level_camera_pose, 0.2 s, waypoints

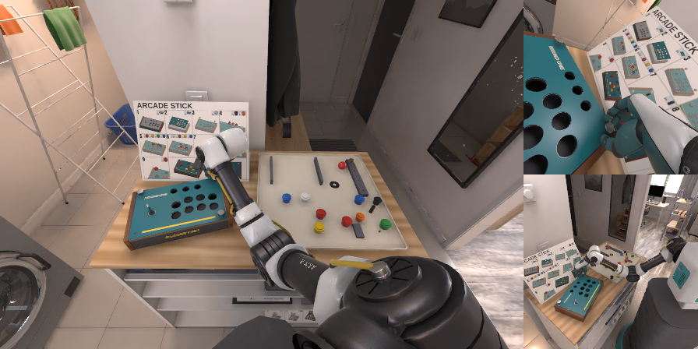R -158 537 547, 1 100 0, -71 1 71, 24, tips 16 28 124, 24 66 125, 6 68 125, -10 42 58, -22 41 53. Base. Head -38 42. Camera 611, 1 69 73, 100 -2 0
R460634387501600500429501571024t500500500i500500500m500500500r500500500l500500500 B500500500 E500500

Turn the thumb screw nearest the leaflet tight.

R461634387501600499405501530016t499504501i499495500m500495500r500498508l501498506
